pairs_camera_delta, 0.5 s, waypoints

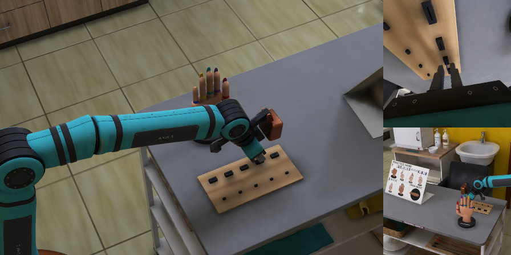R 192 79 1824, 42 45 79, -42 -68 61, 15. Camera 1480, -4 -66 -75

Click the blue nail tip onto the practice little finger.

position x=+0 y=+1 z=+0 grip=-15
